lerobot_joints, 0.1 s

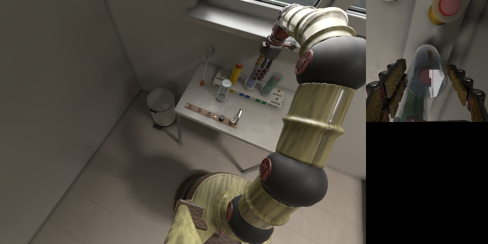R joints -1 27 19 67 0 66 -100, 726 12 882, 0 0 -100, 98 19 0, 67. Torso joints 34. Base. Camera 37 210 1504, 41 13 -90, 31 -95 0
{"j1.pos": -1.0, "j2.pos": 27.2, "j3.pos": 19.5, "j4.pos": 66.5, "j5.pos": -0.2, "j6.pos": 66.5, "j7.pos": -100.0, "grip.pos": 51, "t1.pos": 34.5, "forward.pos": 0.0, "left.pos": 0.0, "turn_left.pos": 0.0}

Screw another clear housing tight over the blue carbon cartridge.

{"j1.pos": -1.0, "j2.pos": 27.2, "j3.pos": 19.4, "j4.pos": 66.5, "j5.pos": -0.2, "j6.pos": 66.5, "j7.pos": -101.9, "grip.pos": 51, "t1.pos": 34.5, "forward.pos": 0.0, "left.pos": 0.0, "turn_left.pos": 0.0}
